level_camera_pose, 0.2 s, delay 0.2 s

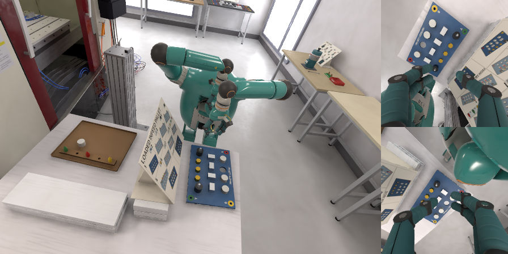R 224 616 864, -1 100 0, 81 1 59, 24, tips 0 -21 145, 12 20 147, -12 20 147. L 204 617 664, 0 100 1, -90 0 -43, 44, tips 0 31 145, 12 -30 147, -12 -30 146. Base. Camera 969, 10 67 74, 99 -15 0
R556654466499600500581501559024t500500500i500500500m500500500 L551654416500600501410500457044t500500500i500500500m500500500 B500500500

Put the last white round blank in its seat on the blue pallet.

R556654466499600500581501559025 L551654416500600501410500457045 B481484495
